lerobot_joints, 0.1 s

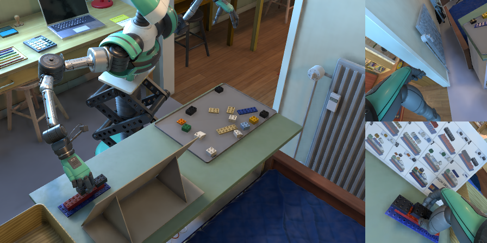R joints 86 129 -91 83 124 -46 -37, 218 -745 63, 0 1 -100, 93 -36 -1, 25, tips 15 26 124, 24 66 125, 7 66 125, -10 43 56, -22 41 51. L joints 7 56 56 129 75 -110 10, 362 436 212, 0 0 -100, -100 0 0, 96, tips 15 12 123, 21 -106 124, 4 -106 125, -13 -107 122, -28 -104 102. Torso joints 170. Base. Camera 876 -1442 1115, -29 71 -64, 92 38 1
{"right_j1.pos": 86.1, "right_j2.pos": 128.9, "right_j3.pos": -91.2, "right_j4.pos": 83.3, "right_j5.pos": 124.1, "right_j6.pos": -45.7, "right_j7.pos": -37.0, "right_grip.pos": 26, "right_thumb_x.pos": 15.3, "right_thumb_y.pos": 25.9, "right_thumb_z.pos": 124.2, "right_index_x.pos": 24.1, "right_index_y.pos": 66.2, "right_index_z.pos": 125.4, "right_middle_x.pos": 7.1, "right_middle_y.pos": 66.4, "right_middle_z.pos": 125.3, "right_ring_x.pos": -9.9, "right_ring_y.pos": 43.1, "right_ring_z.pos": 55.6, "right_little_x.pos": -21.7, "right_little_y.pos": 41.4, "right_little_z.pos": 51.2, "left_j1.pos": 6.6, "left_j2.pos": 55.7, "left_j3.pos": 55.9, "left_j4.pos": 129.1, "left_j5.pos": 74.9, "left_j6.pos": -110.4, "left_j7.pos": 9.8, "left_grip.pos": 100, "left_thumb_x.pos": 15.0, "left_thumb_y.pos": 12.0, "left_thumb_z.pos": 123.1, "left_index_x.pos": 21.1, "left_index_y.pos": -105.7, "left_index_z.pos": 124.2, "left_middle_x.pos": 4.0, "left_middle_y.pos": -106.2, "left_middle_z.pos": 125.3, "left_ring_x.pos": -12.5, "left_ring_y.pos": -106.9, "left_ring_z.pos": 121.5, "left_little_x.pos": -28.1, "left_little_y.pos": -104.4, "left_little_z.pos": 102.2, "t1.pos": 170.0, "forward.pos": 0.0, "left.pos": 0.0, "turn_left.pos": 0.0}

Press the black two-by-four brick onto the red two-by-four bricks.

{"right_j1.pos": 86.2, "right_j2.pos": 128.9, "right_j3.pos": -91.8, "right_j4.pos": 83.5, "right_j5.pos": 123.9, "right_j6.pos": -45.0, "right_j7.pos": -37.0, "right_grip.pos": 11, "right_thumb_x.pos": 18.4, "right_thumb_y.pos": 58.5, "right_thumb_z.pos": 111.6, "right_index_x.pos": 21.5, "right_index_y.pos": 48.5, "right_index_z.pos": 119.5, "right_middle_x.pos": 5.1, "right_middle_y.pos": 49.5, "right_middle_z.pos": 118.0, "right_ring_x.pos": -10.2, "right_ring_y.pos": 42.6, "right_ring_z.pos": 55.7, "right_little_x.pos": -21.0, "right_little_y.pos": 40.8, "right_little_z.pos": 51.8, "left_j1.pos": 6.5, "left_j2.pos": 55.7, "left_j3.pos": 55.9, "left_j4.pos": 129.1, "left_j5.pos": 74.9, "left_j6.pos": -110.4, "left_j7.pos": 9.8, "left_grip.pos": 100, "left_thumb_x.pos": 15.0, "left_thumb_y.pos": 12.0, "left_thumb_z.pos": 123.1, "left_index_x.pos": 21.1, "left_index_y.pos": -105.7, "left_index_z.pos": 124.2, "left_middle_x.pos": 4.0, "left_middle_y.pos": -106.2, "left_middle_z.pos": 125.3, "left_ring_x.pos": -12.5, "left_ring_y.pos": -106.9, "left_ring_z.pos": 121.5, "left_little_x.pos": -28.1, "left_little_y.pos": -104.4, "left_little_z.pos": 102.2, "t1.pos": 170.0, "forward.pos": -0.1, "left.pos": 0.2, "turn_left.pos": 0.0}
